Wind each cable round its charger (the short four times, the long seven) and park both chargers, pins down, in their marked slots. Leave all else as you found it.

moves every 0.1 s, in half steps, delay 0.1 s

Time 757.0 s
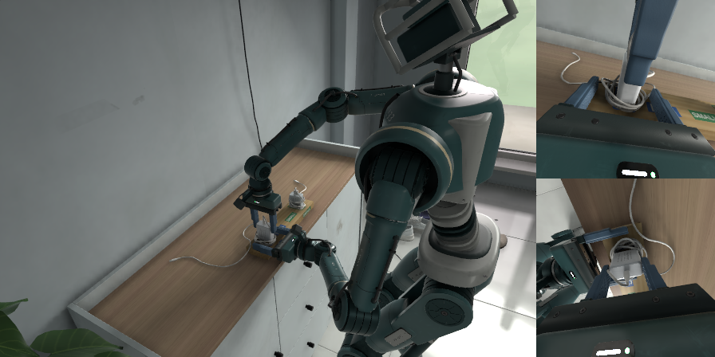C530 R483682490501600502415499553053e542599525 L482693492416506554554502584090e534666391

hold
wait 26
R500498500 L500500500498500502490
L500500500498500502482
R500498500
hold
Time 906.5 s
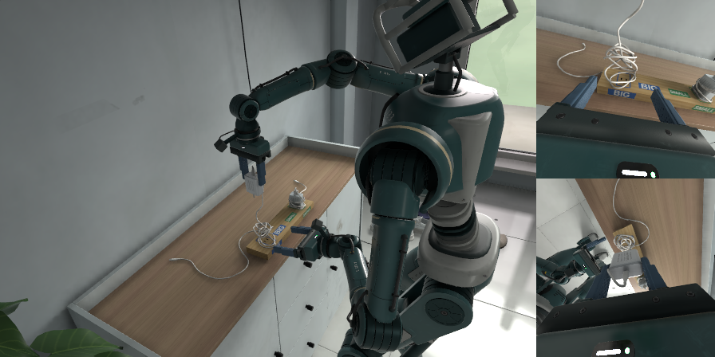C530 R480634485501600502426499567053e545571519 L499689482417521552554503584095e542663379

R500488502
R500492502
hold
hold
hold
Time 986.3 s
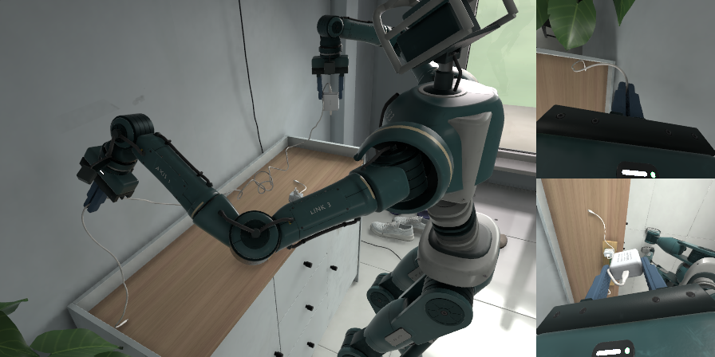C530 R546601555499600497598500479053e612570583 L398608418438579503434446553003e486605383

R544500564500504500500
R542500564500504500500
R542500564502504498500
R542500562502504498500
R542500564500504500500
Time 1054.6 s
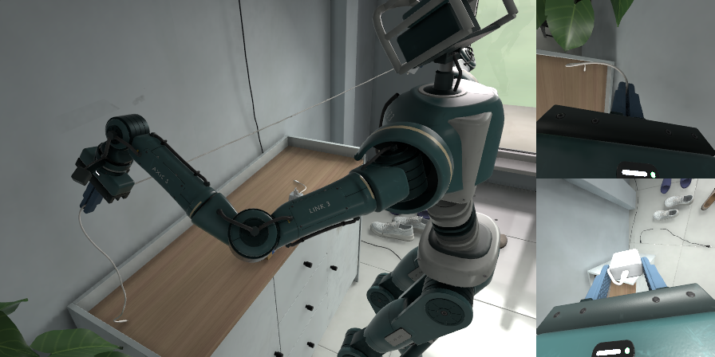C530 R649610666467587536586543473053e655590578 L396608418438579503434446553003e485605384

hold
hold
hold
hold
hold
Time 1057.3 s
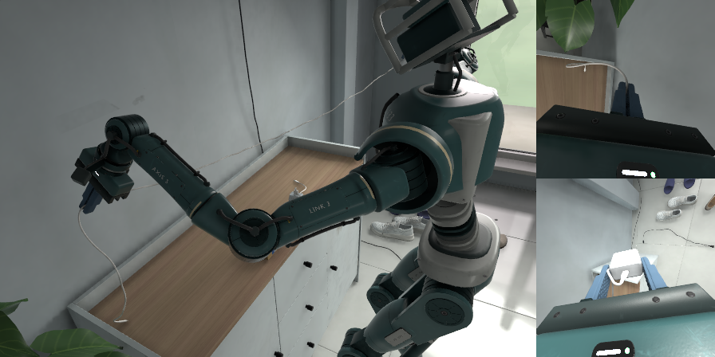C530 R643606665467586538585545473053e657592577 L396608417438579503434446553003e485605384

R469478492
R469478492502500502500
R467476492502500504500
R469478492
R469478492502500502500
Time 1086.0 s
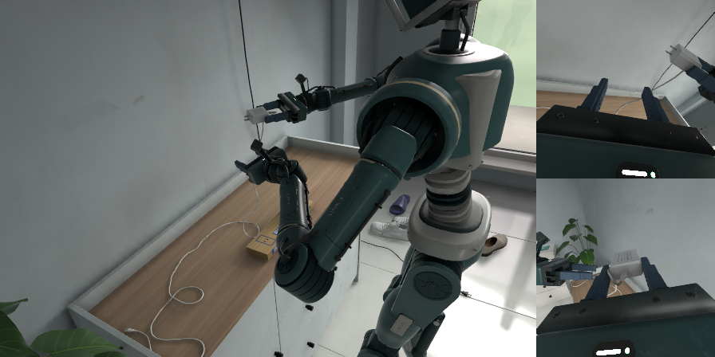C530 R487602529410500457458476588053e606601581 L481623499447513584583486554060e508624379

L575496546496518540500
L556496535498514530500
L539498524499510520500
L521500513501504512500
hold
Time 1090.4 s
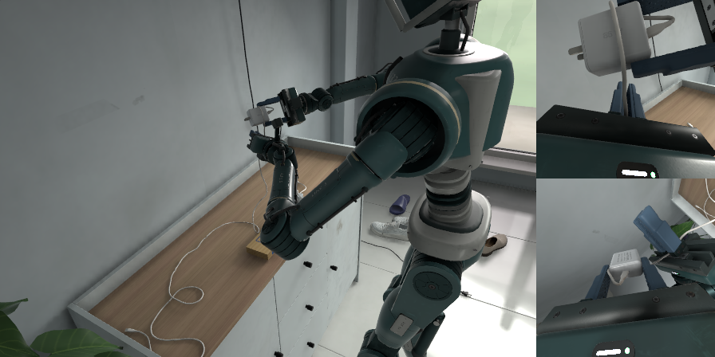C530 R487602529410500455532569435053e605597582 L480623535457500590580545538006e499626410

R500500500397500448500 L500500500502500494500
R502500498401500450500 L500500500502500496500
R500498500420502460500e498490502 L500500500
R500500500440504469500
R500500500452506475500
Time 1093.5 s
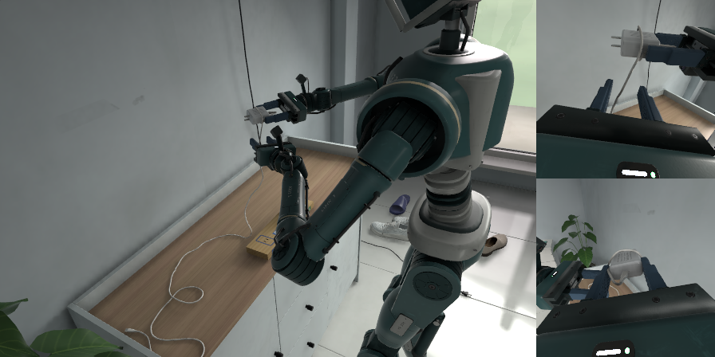C530 R487602529410500457458471586053e606600581 L486621516458500591590509542044e507629392

L501478476551514419500e573544484
L490476493555516417500e571548510
L484474495557514419500
L484476495557514419500
L484476495555516417500
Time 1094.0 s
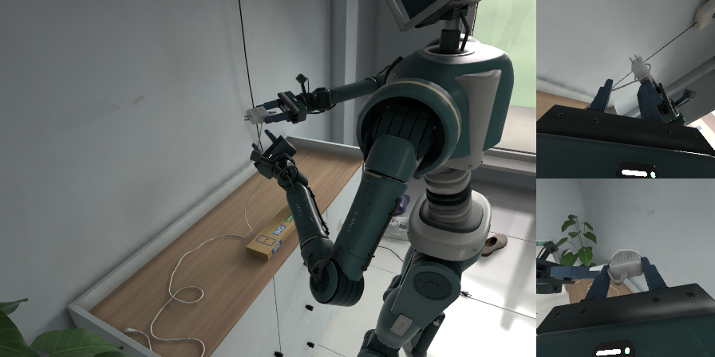C530 R487602529410500457458471586053e606600581 L486615509463485592568429516044e525640387

L480476503550514425500
L475474519541510442500
L476478529526506462500
L478482535513502483500
L486490527
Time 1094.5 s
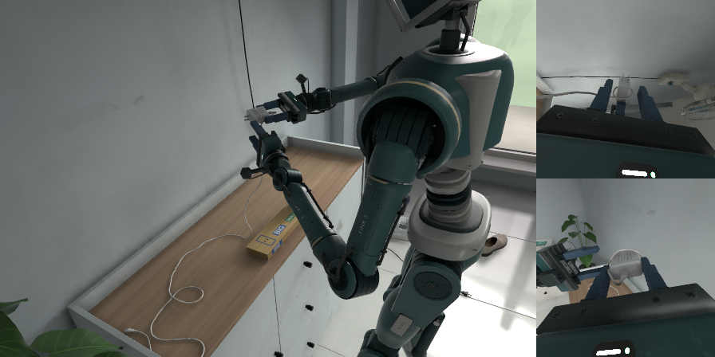C530 R487602529410500457458471586053e606600581 L481609513459471587514404475044e533646399

L495496512500500500500
hold
hold
hold
hold
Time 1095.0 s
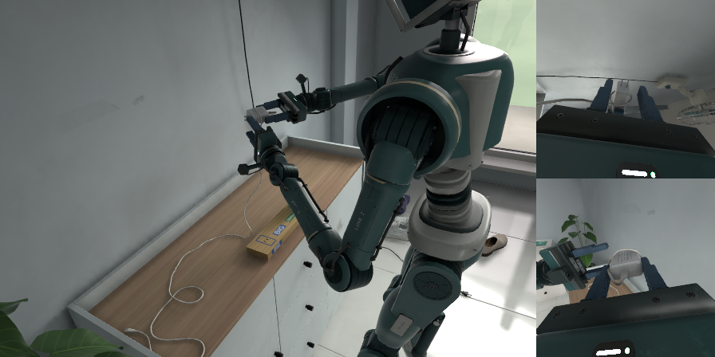C530 R487602529410500457458471586053e606600581 L479607516459471586513404473044e532646403

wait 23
L495496514498498502483
L488490529496498506500
L480484543496498506500
L477482549498498504500
L482484541
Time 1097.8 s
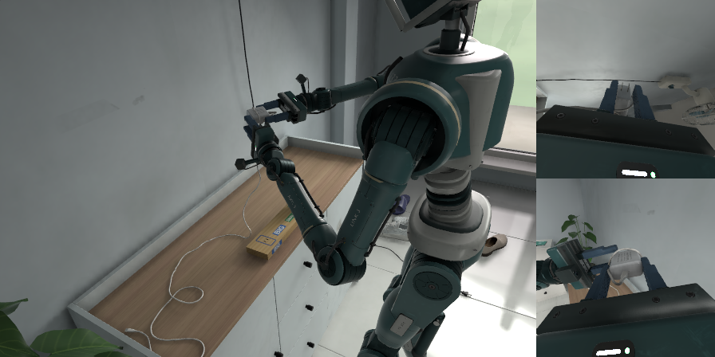C530 R487602529410500457458471586053e606600581 L477606522459471586516404476027e528646409

L489490527
L495496512
hold
hold
L500500498500500500473
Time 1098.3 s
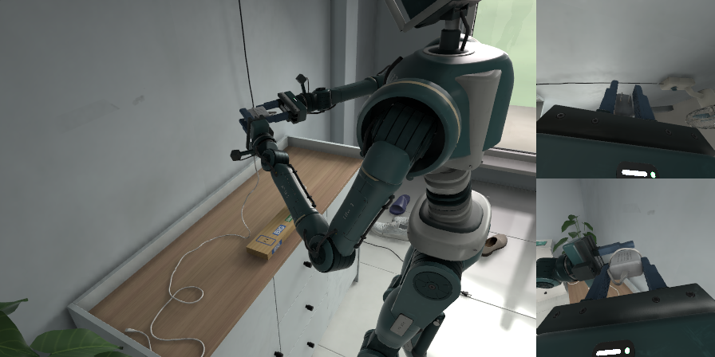C530 R487602529410500457458471586053e606600581 L474603528459471586517404476027e525644416

hold
L500500500
hold
hold
hold
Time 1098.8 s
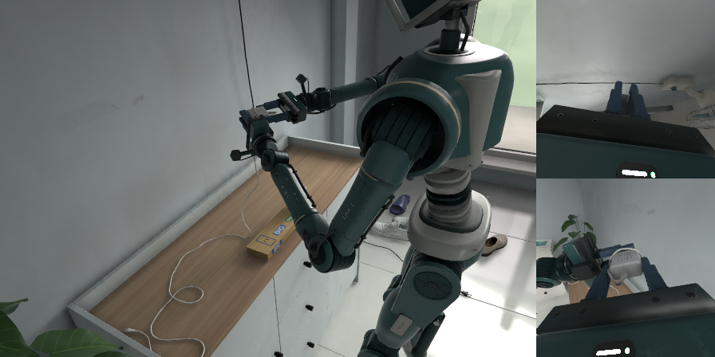C530 R487602529410500457458471586053e606600581 L474603528459471586517404476014e525644416

hold
hold
R500498500500500502514
hold
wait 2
R500502500500500500511
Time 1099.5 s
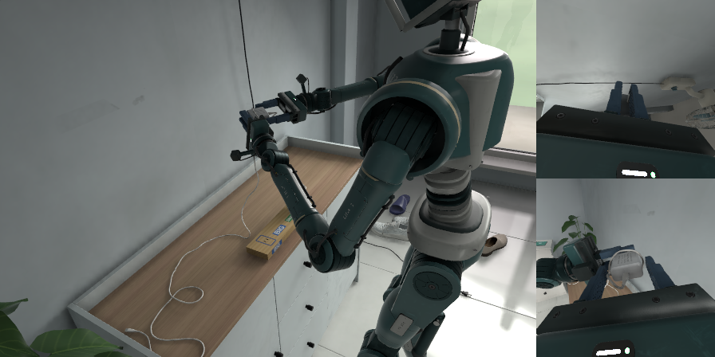C530 R487602529410500457459471586067e606601581 L474603528459471586517404476014e525644416

hold
R500500500
R500498500508500504500
R500500500523498511500
R500500500543498522500
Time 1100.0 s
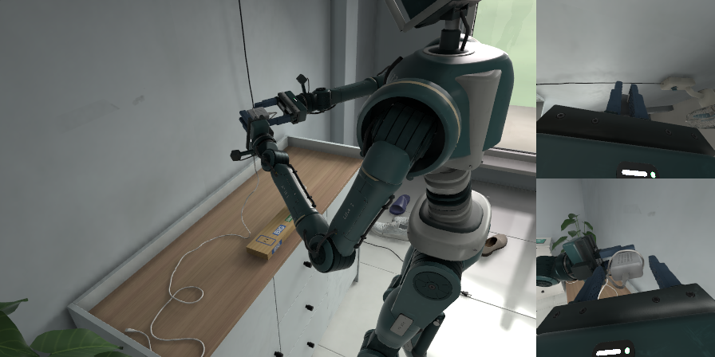C530 R487602529410500456459462583078e606601581 L474603528459471586517404476014e525644416

R500500500566498534500
R500500500583498543500
R500500500595500549500 L498500498
R500500498601500552500 L492500496
R500500498603500552500e502512496 L486500493502502498500
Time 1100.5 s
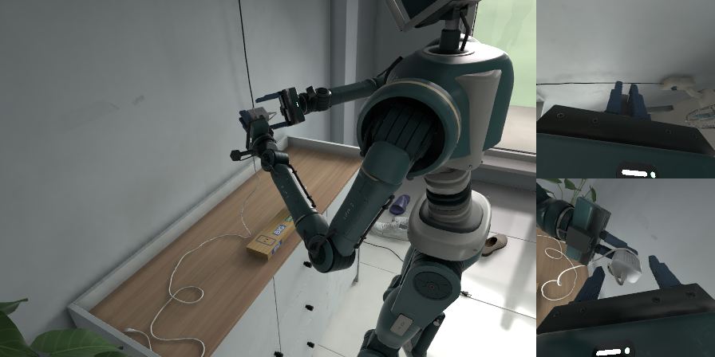C530 R487602529411499455483408536078e606602581 L474603528459471586517404476014e525644415

R500500500603502552500 L481502491502502496500
R500498500603500552500 L479502491502502496500
R500500500603500552500 L479500491502502496500
R500502500603500552500 L479502491502500496500
R500500500603500552500 L486502493
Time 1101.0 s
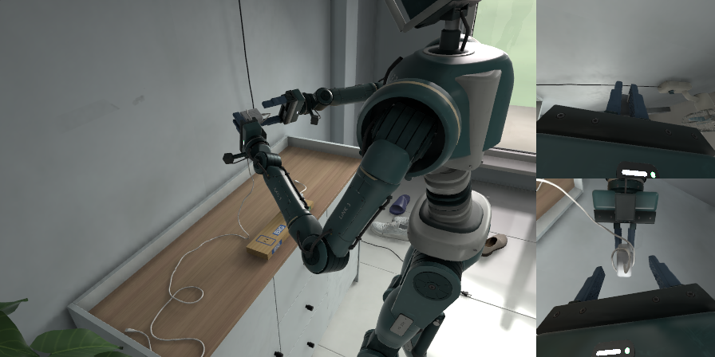C530 R487602529411499455528422444078e607607579 L468604526459471587514404474014e521643413

R500498500603500552500 L494500496502500498500
R500500500595502547500
R500502502580506536500e500486508
R500500502570508530500
R500498502574506532500
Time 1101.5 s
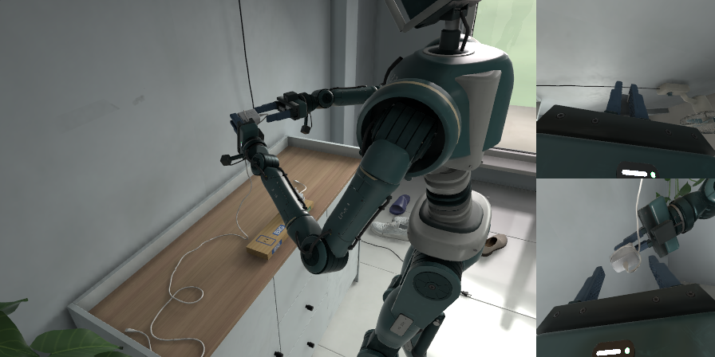C530 R487602529409501458542507410078e607611577 L467604525459471586513404474014e520642412

R500500500588504537500
R500500502603502544500
R500500500605498546500
R500500500605494548500
R500500500603492550500
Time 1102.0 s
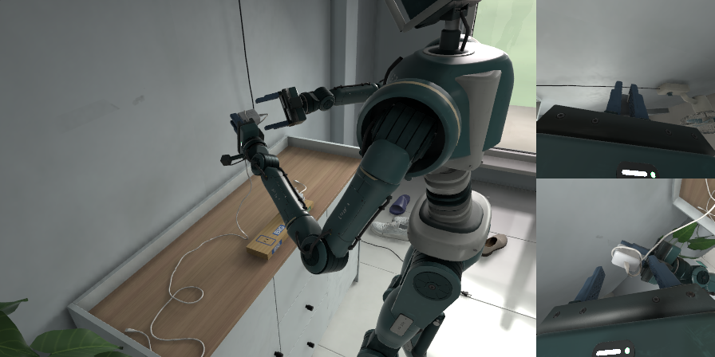C530 R487602529408501461521586454078e607608578 L467604525459471586513404474014e520642412

R502502500601490550500
R502500498603492550500
R500500500603496552500
R500502500601498552500
R500500500603500552500
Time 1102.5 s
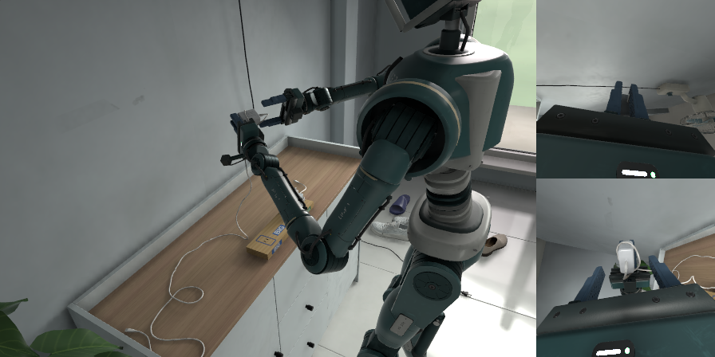C530 R487602529410499455476584548078e606600581 L467604525459471586513404474014e520642412

R500500500601500550500
R500500498603500552500
R500500500603500552500
R500500500603500552500
R500498500603500552500
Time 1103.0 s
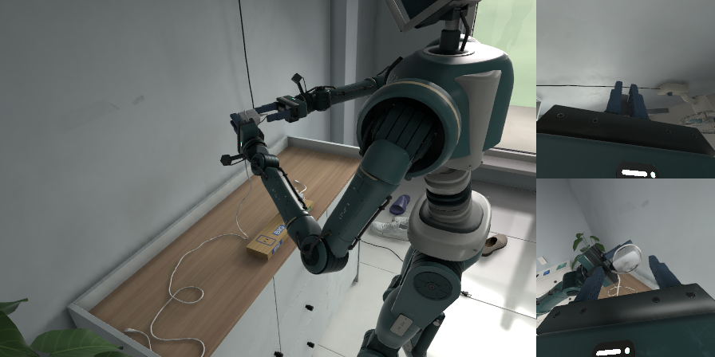C530 R487602529411500455456492589078e606601581 L467604525459471586513404474014e520642412

R500500500603500552500
R500498500603500552500
R500500500601500552500
R500500500603500552500
R500502500603500552500
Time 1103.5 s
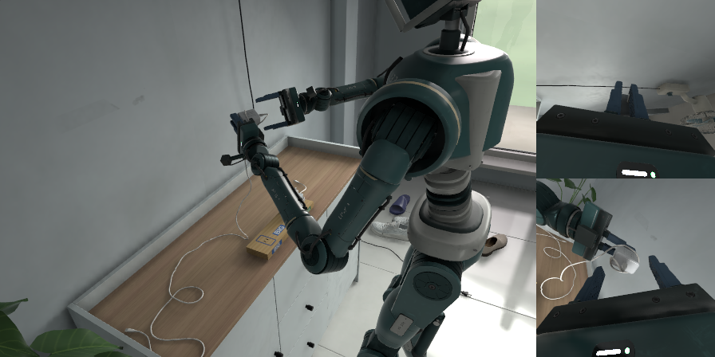C530 R487602529410499455483408535078e606602581 L467604525459471586513404474014e520642412

R500498500603500552500
R500500500603500552500e502512494
R500498498601500552500e503526488
R500500500591500545500
R500502502566502530500
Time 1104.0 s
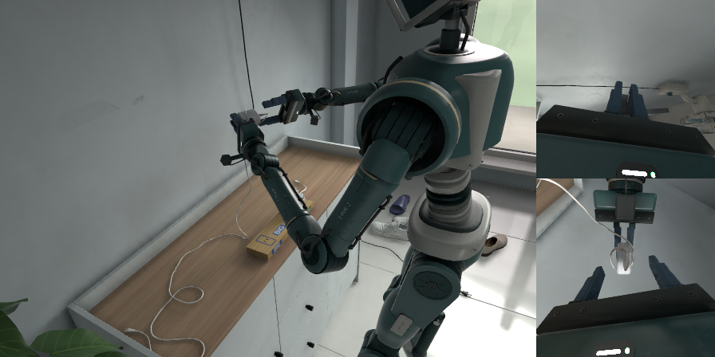C530 R487602529411499455529422444078e606606579 L467604525459471586513404474014e520642412

R500500500547504521500
R500500500541504518500e502502500
R500498500539504518500
R500500502547504521484e502514494
R500500502572502534500e498482508
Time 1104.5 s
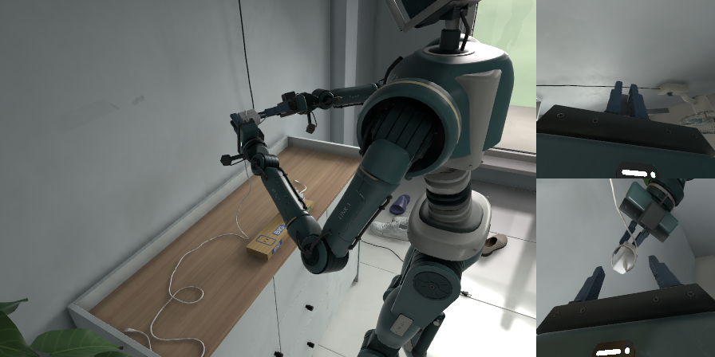C530 R487602529409501458538462416076e607608578 L467604525459471586513404474014e521642412

R500500500588498541500
R502498500574496536500
R502502498550494525500
R500502500523496513500
hold
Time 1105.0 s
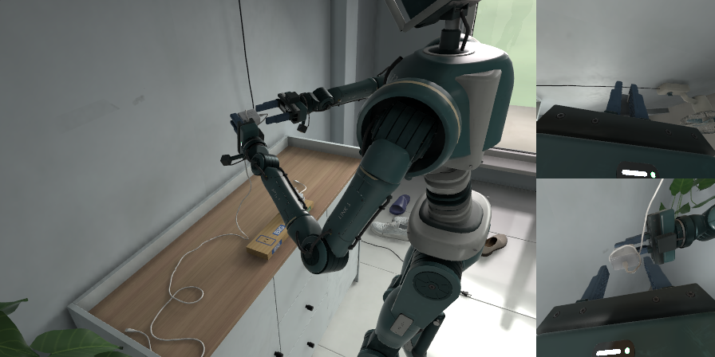C530 R487602529410500456542529414062e606601581 L467604525459471586513404474014e520642412

hold
hold
R500500500500500500494 L502498502
L506498502
L508496502
L510496501
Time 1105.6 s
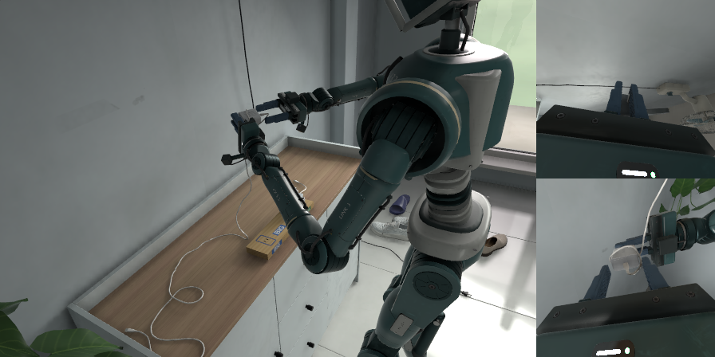C530 R487602529410500456542529414056e606601581 L468604525459471586513404474014e521642413

L510496503
L510498505
L510500505
L512500505
L512500505
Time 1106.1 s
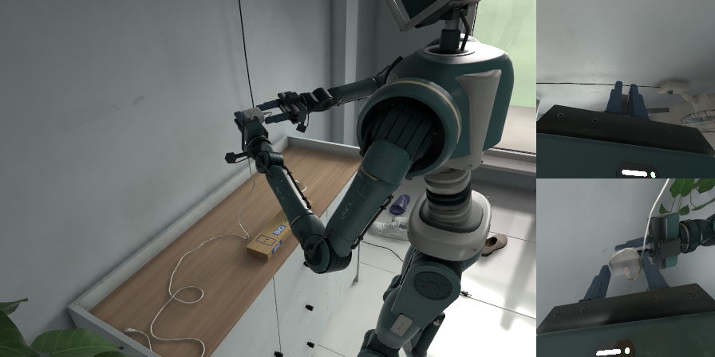C530 R487602529410500456542529414056e606601581 L470603526458471586513404474014e522643414

L512500505
L510500505
L508500504
hold
L502500500
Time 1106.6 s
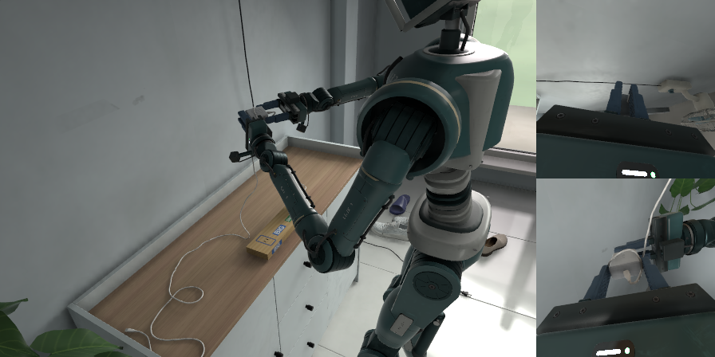C530 R487602529410500456542529414056e606600581 L473603528459471586513404474013e525644415

R500500500500500500460
R500500500500500500460
R498498500500500500460
R500498498500500500460
R500498500500500500460
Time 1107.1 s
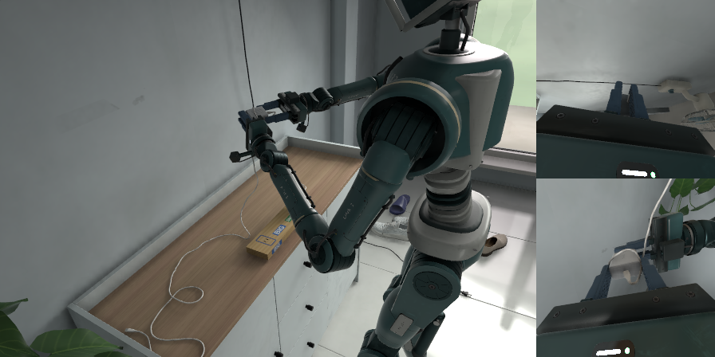C530 R487602529410500456542529414052e606600581 L473603528459471586512404474013e525644415

R500498500500500500460
hold
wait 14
R498500500
hold
hold
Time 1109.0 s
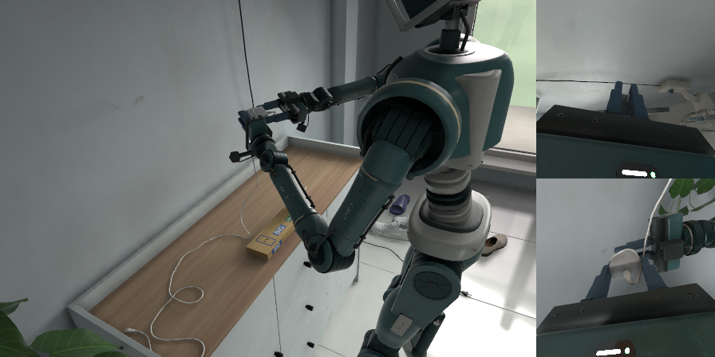C530 R487602529410500456542529414052e606599582 L473603528459471586512404474013e524644415

hold
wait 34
L500500500500500500513
hold
hold
hold
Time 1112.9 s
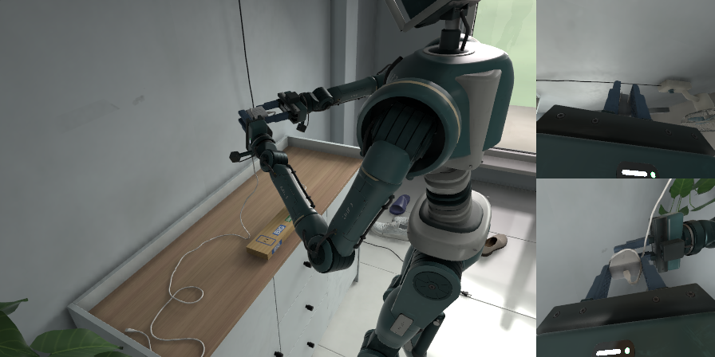C530 R487602529410500456542529414051e606600582 L473603528459471586512404474026e524644415

L507504488500500500533
L518512465
L531522438496498506500
L543532419489496519500
L546534431476494537500
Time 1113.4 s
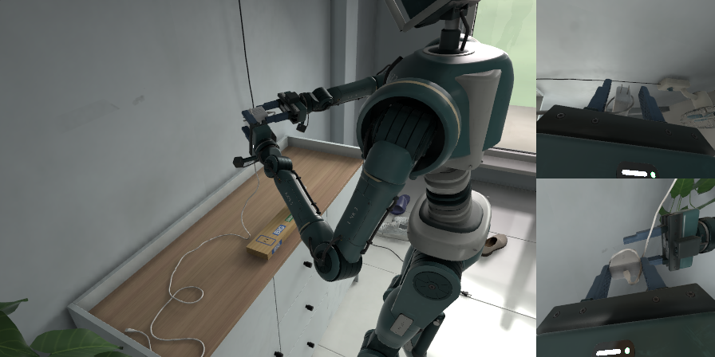C530 R487602529410500456542529414051e606600582 L477606520459471586514404475053e528646407

L538532464460490564500
L531530490447486581500
R500500500 L526528501445484585500
L524528501445484585500
L522528501445484585500e442458473
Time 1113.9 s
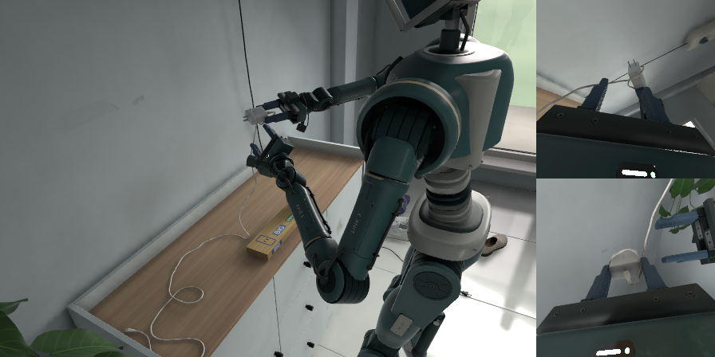C530 R487602529410500456542529414051e606600581 L487615511464483592567427513059e525640389

L520526499449486581500e445460483
L518524499452486573500e451464491
L514520499461488558500
L510514499472492542500
L506508500483496525500
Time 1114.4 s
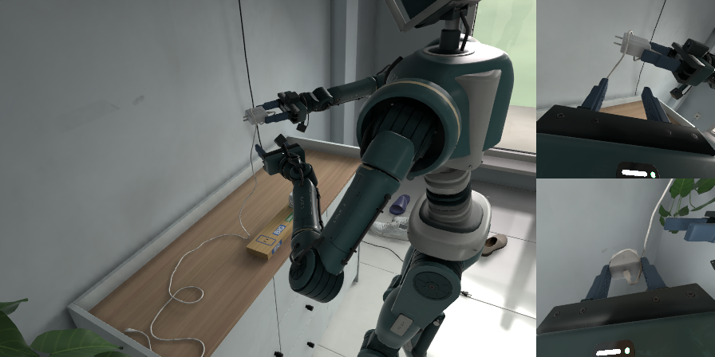C530 R487602529410500456542529414051e606600581 L491621510458498591591501542059e512631385

L502504500
hold
hold
hold
hold
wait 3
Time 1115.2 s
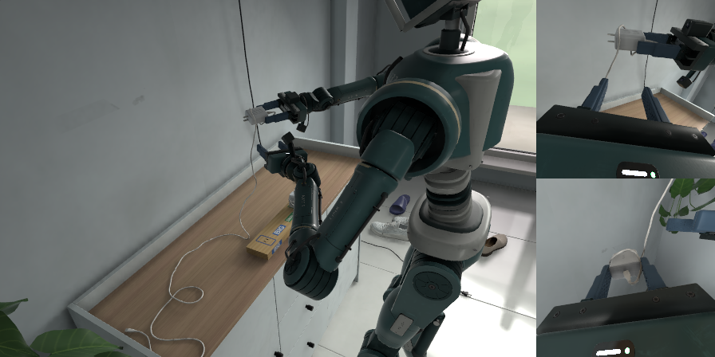C530 R487602529410500456542529414051e606600581 L492623510457500590589514543059e510630385

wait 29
L480502503491500517487
L458504506484500533500
L439504519480500543500
L432504532479500545500
L442502545486500529500
